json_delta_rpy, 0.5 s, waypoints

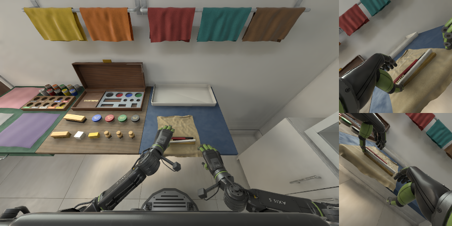R 317 -168 816, 47 9 -88, 86 17 48, 60, tips 15 9 125, 21 84 126, 4 84 125, -12 85 122, -28 87 109. L 407 -3 845, 47 -16 -87, -81 31 -50, 60, tips 15 -9 125, 21 -84 126, 4 -84 125, -13 -84 122, -28 -86 110. Base. Head 0 49. Camera 98 -1 1405, 66 0 -75, 0 -100 0

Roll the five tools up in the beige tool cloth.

{"right": {"position": {"x": -0.4, "y": 0.2, "z": 0.2}, "thumb": {"thumb_x": 0.0, "thumb_y": -0.2, "thumb_z": 0.0}, "index": {"index_x": 0.0, "index_y": 0.2, "index_z": 0.0}, "middle": {"middle_x": 0.0, "middle_y": 0.1, "middle_z": 0.0}, "ring": {"ring_x": 0.0, "ring_y": 0.2, "ring_z": 0.0}, "little": {"little_x": 0.0, "little_y": -0.4, "little_z": -0.2}}, "left": {"position": {"x": -73.7, "y": 48.3, "z": -5.7}, "rotation": {"roll": -0.1, "pitch": 0.4, "yaw": 1.0}, "thumb": {"thumb_x": 0.0, "thumb_y": -0.1, "thumb_z": 0.0}, "index": {"index_x": 0.0, "index_y": -0.2, "index_z": 0.0}, "middle": {"middle_x": 0.0, "middle_y": -0.1, "middle_z": 0.0}, "ring": {"ring_x": 0.0, "ring_y": -0.2, "ring_z": 0.0}}}
